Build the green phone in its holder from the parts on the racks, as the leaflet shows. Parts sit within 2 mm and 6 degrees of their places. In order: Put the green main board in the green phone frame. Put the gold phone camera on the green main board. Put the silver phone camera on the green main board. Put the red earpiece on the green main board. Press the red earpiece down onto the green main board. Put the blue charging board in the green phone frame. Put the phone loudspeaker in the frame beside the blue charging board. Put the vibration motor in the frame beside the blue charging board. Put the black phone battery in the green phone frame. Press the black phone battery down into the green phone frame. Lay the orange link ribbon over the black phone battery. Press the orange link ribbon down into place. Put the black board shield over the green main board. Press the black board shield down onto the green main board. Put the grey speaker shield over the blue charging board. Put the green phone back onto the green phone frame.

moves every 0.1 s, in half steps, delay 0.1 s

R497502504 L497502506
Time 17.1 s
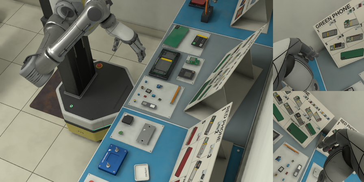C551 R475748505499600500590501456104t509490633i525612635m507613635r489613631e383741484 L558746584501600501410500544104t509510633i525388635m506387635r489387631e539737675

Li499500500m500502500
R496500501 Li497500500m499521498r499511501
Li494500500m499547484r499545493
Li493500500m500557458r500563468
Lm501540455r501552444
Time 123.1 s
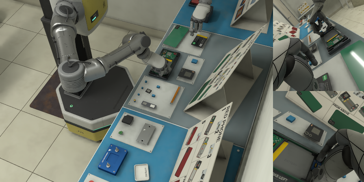C551 R508818537508599515589500455009t517533623i518567624m507548569r489546561e414752484 L555807592491598481543521588028t515480622i517418624m507453581r489457572e537782703

Rt500506498
Rt500507498
Rt499506498
Rt499506498
Rt500505499i501495498
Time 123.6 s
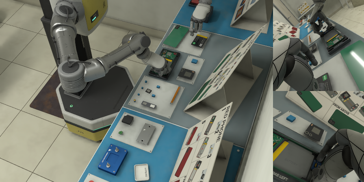C551 R508818538508599515589500455009t517533623i518567624m507548569r489546561e414752484 L555807592491598481543521588028t515480622i517418624m507453581r489457572e537782703

Rt500502499i500498499
Rt500499500i500501500
hold
Rt500498500i500502500
Rt500499500i500502500m500499504r500499503
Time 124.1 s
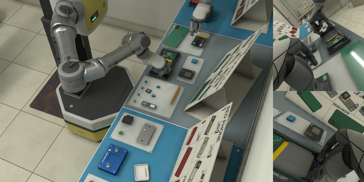C551 R508818538508599515589500455010t517532623i518568624m507548569r489546561e414752484 L555807592491598481543521588028t515480622i517418624m507453581r489457572e537782703

Rm500499506r500499506
Rt500501500m500500507r500498507
Rm500500506r500499505
Rr500499504
Ri500500499m499499503
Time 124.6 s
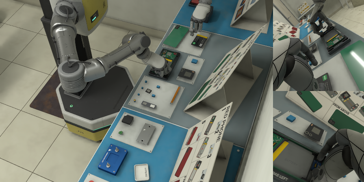C551 R508818538508599515589500455010t517532623i518570624m507547578r489544569e414752484 L555807592491598481543521588028t515480622i517418624m507453581r489457572e537782703

R498500502t500503500i500497500
R498496502t501506500i500494500m500500501
R497492504500500502500
R493492505499498508500t500503499i500497499
R491494509496498514500t500501500i500498500
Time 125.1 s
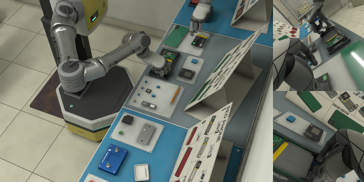C551 R507817538506599515589501455002t517537623i518565624m507547580r489543571e414751484 L555807592491598481543521588028t515480622i517418624m507453581r489457572e537782703

R490496511494500515500i500499500
R490500511494500515500
R491504509494500511500
R493508505495500507500
R495508503
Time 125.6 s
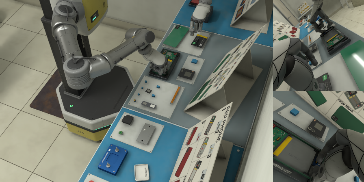C551 R505817539494599510589510455001t518538623i518564624m507547580r489543571e420749486 L555807592491598481543521588028t515480622i517418624m507453581r489457572e537782703

R497508504
R497508504
R498506502
hold
hold
hold
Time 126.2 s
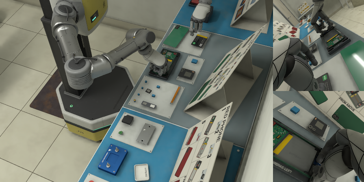C551 R505818539494599509589510455001t518538623i519563623m507547580r489543571e421750486 L555807592491598481543521588028t515480622i517418624m507453581r489457572e537782703

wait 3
R496498501
R496494501i500502501
R496488499
R493482493t500499500
R490482484500498500500t499495500i499504500
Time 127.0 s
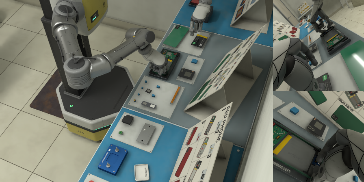C551 R505816539493599509589510455002t518538623i519564624m507547580r489543571e420749486 L555807592491598481543521588028t515480622i517418624m507453581r489457572e537782703

R485484476498496498500t499492500i499507500
R479488463496494497500
R475492450494494497500
R471496445494494497500
R469500445494494497500
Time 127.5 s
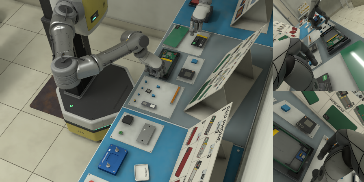C551 R500812528495600506591507459013t516530623i518571624m507547580r489543571e409746484 L555807592491598481543521588028t515480622i517418624m507453581r489457572e537782703

R471504445496494497500
R473508448496494497500
R478512458496494497500
R482516471496496497500
R488518482
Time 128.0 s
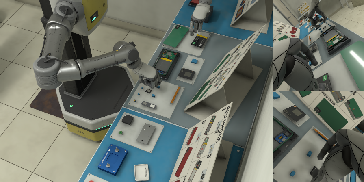C551 R493814514497600502593503464013t516530623i518571624m507547580r489543571e393744483 L555807592491598481543521588028t515480622i517418624m507453581r489457572e537782703

R491520491
R495518495
R496514499
R498510502
R498506502
